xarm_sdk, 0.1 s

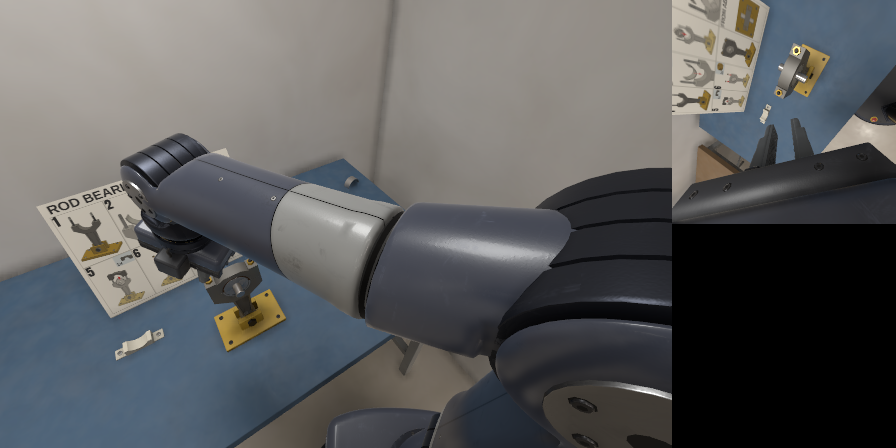R 288 391 309, 18 30 -94, -20 -92 -33, 22. Base. Head 2 45. Camera 21 158 692, 70 3 -71, 4 -100 0
arm.set_servo_cartesian([288.2, 390.8, 308.9, -160.5, -5.9, -14.4])
arm.set_gripper_position(172)
base.move(0.0, 0.0, 0.0)
head.move(2.4, 45.3)

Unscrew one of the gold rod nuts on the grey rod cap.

arm.set_servo_cartesian([298.8, 397.3, 299.0, -164.9, 0.6, -34.1])
base.move(0.0, 0.1, 0.0)
